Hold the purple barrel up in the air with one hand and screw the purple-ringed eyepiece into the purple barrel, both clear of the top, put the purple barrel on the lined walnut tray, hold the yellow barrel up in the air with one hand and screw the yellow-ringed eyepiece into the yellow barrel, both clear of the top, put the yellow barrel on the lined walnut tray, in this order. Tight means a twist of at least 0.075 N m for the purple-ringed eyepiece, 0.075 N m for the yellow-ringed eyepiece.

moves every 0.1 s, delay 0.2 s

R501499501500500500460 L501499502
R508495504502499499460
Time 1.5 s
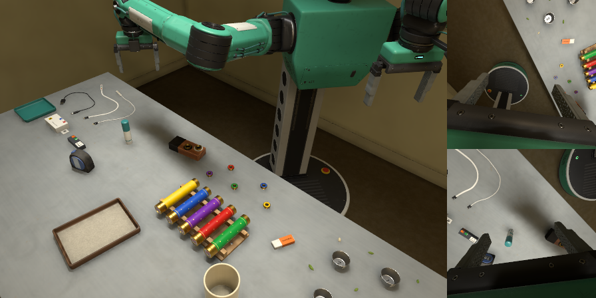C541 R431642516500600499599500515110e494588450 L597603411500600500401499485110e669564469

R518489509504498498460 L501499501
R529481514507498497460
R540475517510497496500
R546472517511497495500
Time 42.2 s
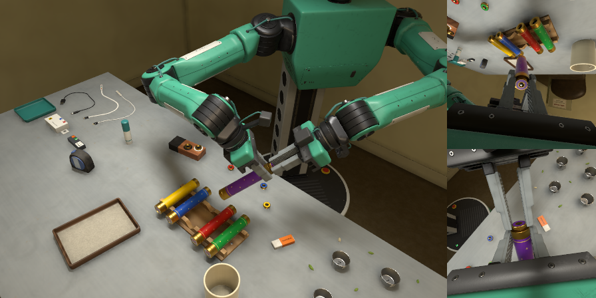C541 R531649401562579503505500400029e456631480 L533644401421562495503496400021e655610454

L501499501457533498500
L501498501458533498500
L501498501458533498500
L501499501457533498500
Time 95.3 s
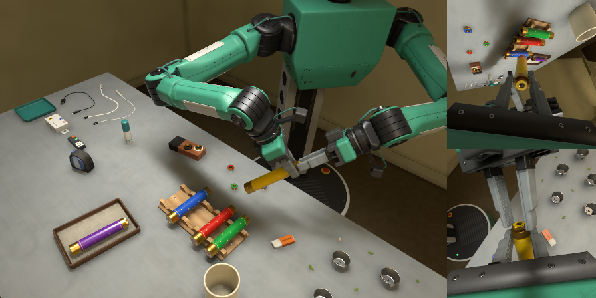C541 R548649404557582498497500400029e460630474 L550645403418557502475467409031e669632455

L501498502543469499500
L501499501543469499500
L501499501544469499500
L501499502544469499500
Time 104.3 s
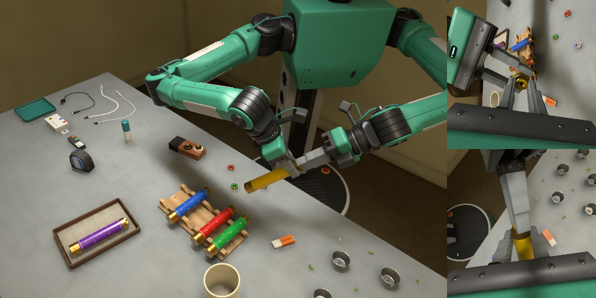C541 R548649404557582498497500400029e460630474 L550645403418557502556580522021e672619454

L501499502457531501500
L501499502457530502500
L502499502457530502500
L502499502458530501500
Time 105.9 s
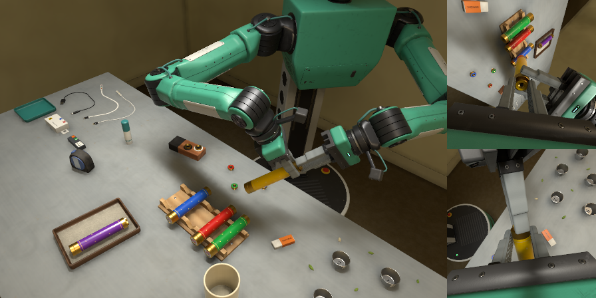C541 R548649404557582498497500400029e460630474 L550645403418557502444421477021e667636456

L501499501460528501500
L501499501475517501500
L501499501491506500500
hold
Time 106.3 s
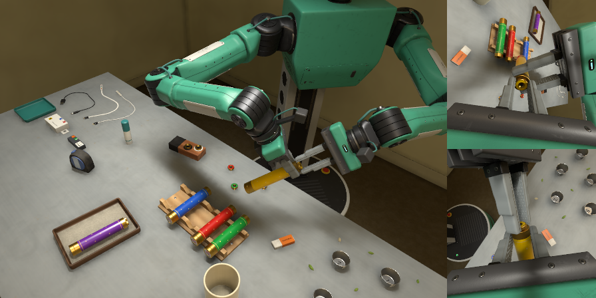C541 R548649404557582498497500400029e460630474 L550645403418557502454432558021e666638456

hold
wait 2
L501499502500500500515
hold
hold
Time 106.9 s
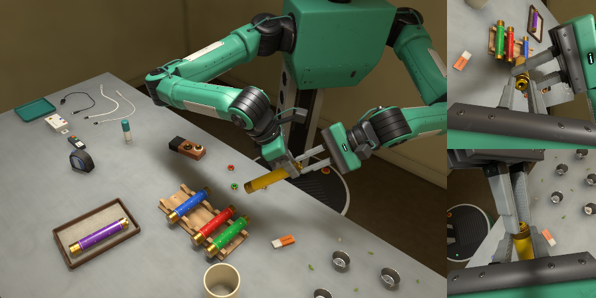C541 R548649404557582498497500400029e460630474 L550645403418557503456434561021e666638456

hold
L503497501
L506495501
R498499501 L512491501
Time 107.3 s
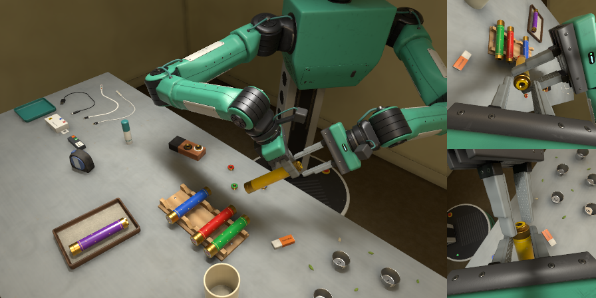C541 R548648404557582498497500400029e460630474 L550645403418557503456434561036e666638456

R493500501 L518487501
R482501502500499501500 L523483501500500500540
R470502502499498503500 L527480501499500500540
R459504502497496505500 L527480501499500500540
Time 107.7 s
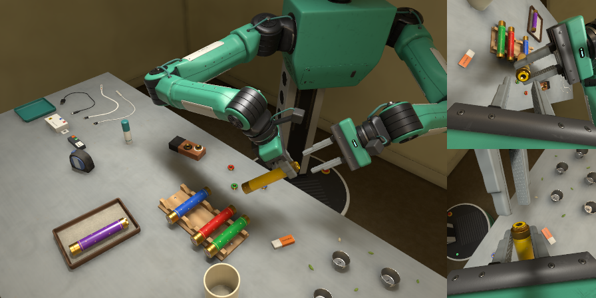C541 R546649404557582498497500400029e459630475 L556641403418557503456434561036e670637456

R451505502496494507500 L523484501500500500540
R447506502496493508500 L516488501501500500528
R447507501496492509500 L510492501
R446507501496492509500 L506495501
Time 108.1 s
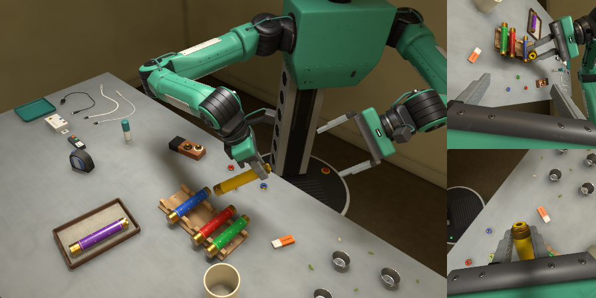C541 R526651404551586498505495400029e454628483 L566634403418558502455434561110e678634457

R447507502497492509500
R447507502497491509500
R447507501497491509500 L501499501
R446508501497492509500e495494509
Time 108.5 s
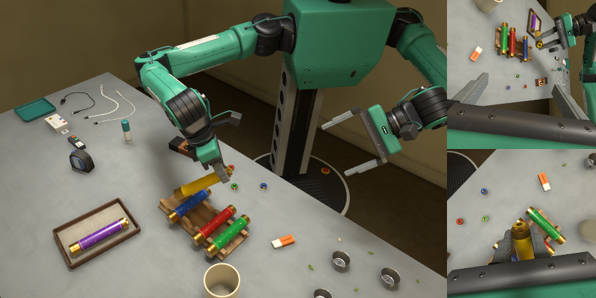C541 R502655404540592499518491402029e449626490 L568632402418558502455434561110e680634457

R447509502497491509500e495493509
R447508502498491509500
R447509502498491510500
R447511501498491510500
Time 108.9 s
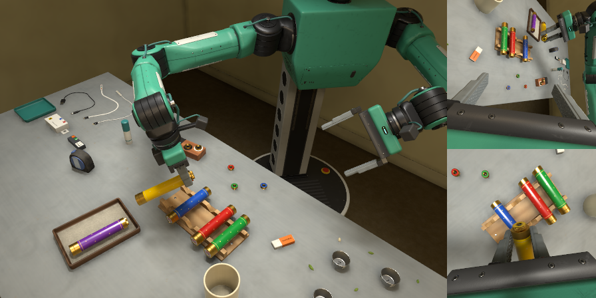C541 R481659405530596499531490406029e446623496 L568632402418558502455434561110e680634457

R448512502498491509500
R448513502499491509500
R448515502499491509500
R451517501499491509500
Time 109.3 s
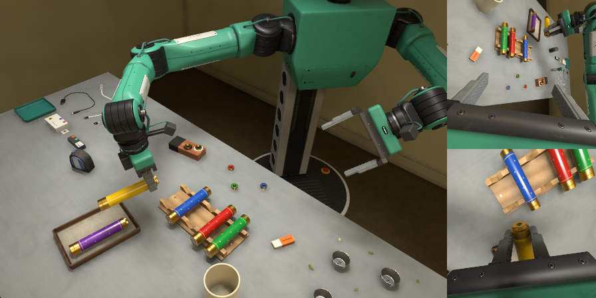C541 R454665405515599500547492412029e445622498 L568632402418558502455434561110e680634457

R453520501499492509500
R461522501500494507500
R473522501500496505500
R484520501
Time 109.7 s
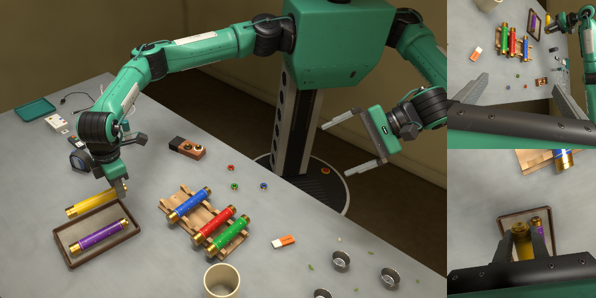C541 R432674405503600500558498419029e445623498 L568632402418558502455434561110e680634457

R494514500499499501500
R499507500499499501500
hold
hold
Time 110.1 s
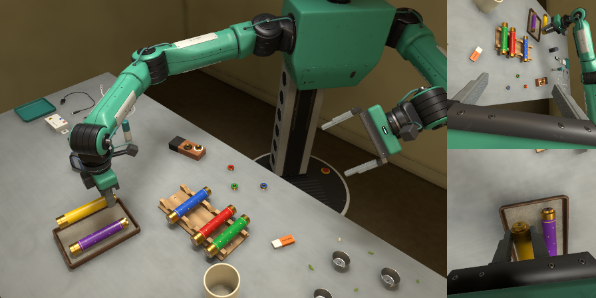C541 R426682405500600500561500421029e446625497 L568632402418558502455434561110e680634457

hold
R502501501
R502506501
R501512500
R501516500
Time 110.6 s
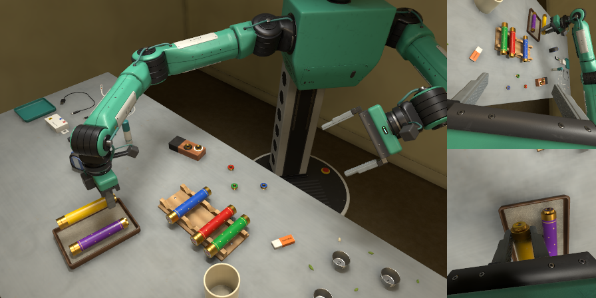C541 R426683405500600500561500421029e446626497 L568632402418558502455434561110e680634457

R501516501
R501513502 L501499502
R501510502
R501508501
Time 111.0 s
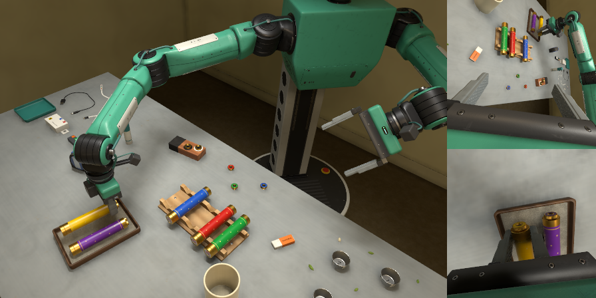C541 R426691405500600500561500421029e446627496 L568632402418558502455434561110e680634457

R501505501
R501502501
hold
R501499501500500500510
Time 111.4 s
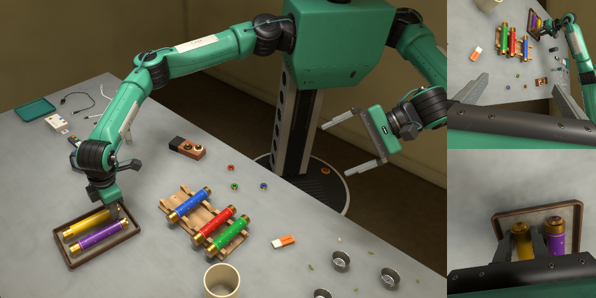C541 R426695405500600500561500421029e447629496 L568632402418558502455434561110e680634457

R501499501500500500509
hold
hold
hold
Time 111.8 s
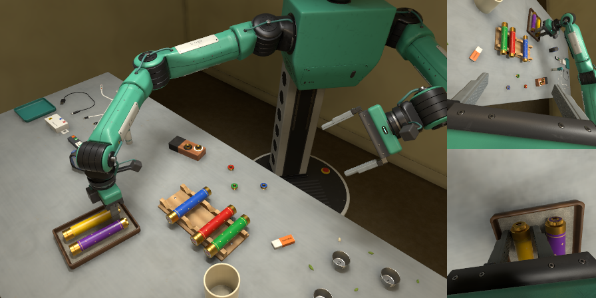C541 R426696405500600500561500421038e447629496 L568632402418558502455434561110e680634457

hold
R500494502
R500488502
R501479501
R502470501
R504461504
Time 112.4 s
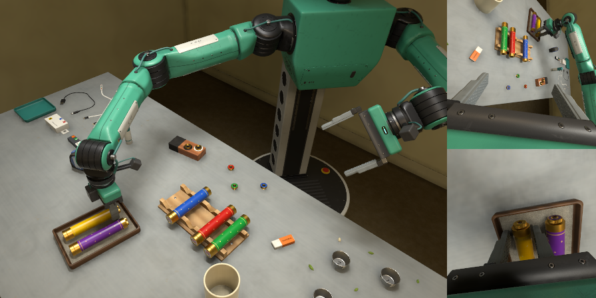C541 R426693405500600500561500421038e446628496 L568632402418558502455434561110e680634457

R506456506500500500540
R508456508500500500540
R510460509500501500540
R509467509500500500538
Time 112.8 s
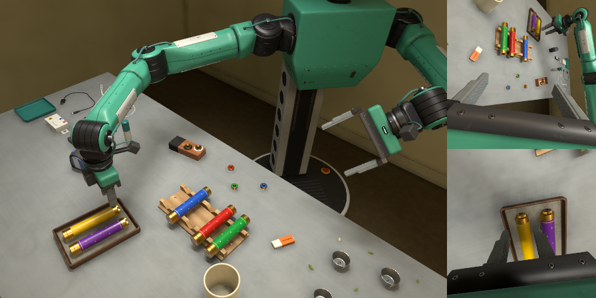C541 R427678406500600500561500421051e445624498 L568632402418558502455434561110e680634457

R508474508
R505482506
R504489503
R503494502 L501499501
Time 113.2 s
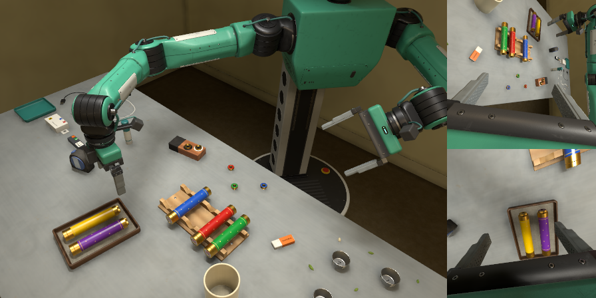C541 R430663409500600500561500421110e444621502 L568632402418558502455434561110e680634457

hold
hold
hold
hold
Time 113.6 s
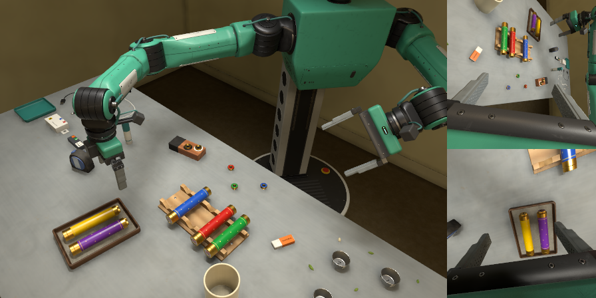C541 R431660410500600500561500421110e443620502 L568632402418558502455434561110e680634457

hold
hold
hold
hold
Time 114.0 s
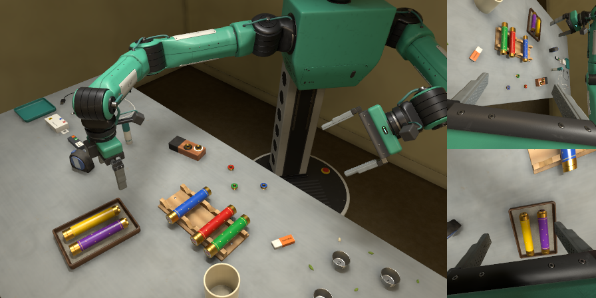C541 R431660410500600500561500421110e443620502 L568632402418558502455434561110e680634457

hold
hold
hold
hold
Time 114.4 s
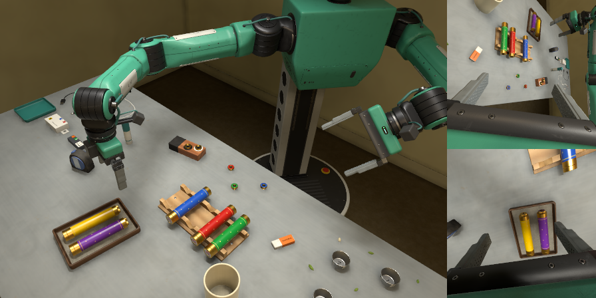C541 R431660410500600500561500421110e443620502 L568632402418558502455434561110e680634457

done
